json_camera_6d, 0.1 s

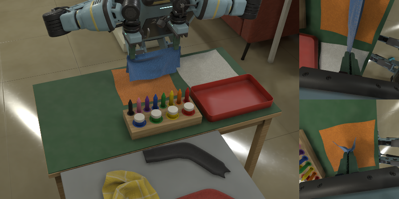R -72 -182 1433, -2 75 67, -33 -63 70, 3. L 111 -228 1484, -2 74 67, -34 -63 70, 2. Base. Camera 1731, 1 -75 -67
{"right": {"position": [-0.072, -0.182, 1.433], "rotation": [-0.943, 0.208, -0.259, -0.332, -0.633, 0.699], "gripper": 0.003}, "left": {"position": [0.111, -0.228, 1.484], "rotation": [-0.941, 0.209, -0.266, -0.338, -0.634, 0.695], "gripper": 0.002}, "base": [0.000, 0.000, 0.000]}

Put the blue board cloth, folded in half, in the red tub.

{"right": {"position": [-0.055, -0.183, 1.434], "rotation": [-0.943, 0.207, -0.260, -0.332, -0.633, 0.699], "gripper": 0.002}, "left": {"position": [0.129, -0.228, 1.485], "rotation": [-0.941, 0.209, -0.265, -0.337, -0.635, 0.695], "gripper": 0.000}, "base": [0.000, 0.000, 0.000]}
